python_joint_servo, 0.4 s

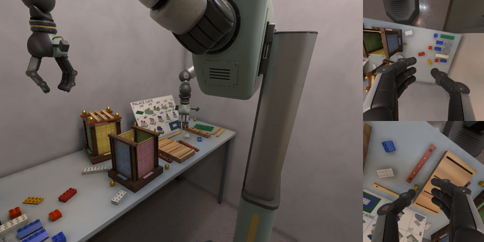R joints 84 66 -122 108 -55 -13 16, 397 -380 159, -1 0 -100, -38 92 0, 33, tips 0 -26 145, 23 25 147, 0 24 147, -23 24 146. L joints 136 49 -131 109 -77 26 45, 501 316 492, 1 -1 -100, 13 99 0, 31, tips 0 25 145, 23 -23 147, 0 -23 147, -23 -24 147. Torso joints 914. Base. Camera -96 644 604, 42 -84 -34, -89 -46 4
right.servo_j([1.461, 1.146, -2.124, 1.882, -0.960, -0.225, 0.283])
right.gripper.move(0.033)
right.move_thumb(0.000, -0.026, 0.145)
right.move_index(0.023, 0.025, 0.147)
right.move_middle(0.000, 0.024, 0.147)
right.move_ring(-0.023, 0.024, 0.146)
left.servo_j([2.382, 0.849, -2.280, 1.895, -1.350, 0.455, 0.783])
left.gripper.move(0.031)
left.move_thumb(0.000, 0.025, 0.145)
left.move_index(0.023, -0.023, 0.147)
left.move_middle(0.000, -0.023, 0.147)
left.move_ring(-0.023, -0.024, 0.147)
torso.move(0.914)
base.move(0.000, 0.000, 0.000)

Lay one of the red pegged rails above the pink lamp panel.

right.servo_j([1.364, 1.130, -2.147, 1.811, -0.840, -0.243, 0.517])
right.gripper.move(0.032)
right.move_thumb(0.000, -0.027, 0.145)
right.move_index(0.023, 0.024, 0.146)
right.move_ring(-0.023, 0.023, 0.146)
left.servo_j([2.381, 0.849, -2.280, 1.895, -1.349, 0.454, 0.783])
left.gripper.move(0.030)
left.move_thumb(0.000, 0.026, 0.145)
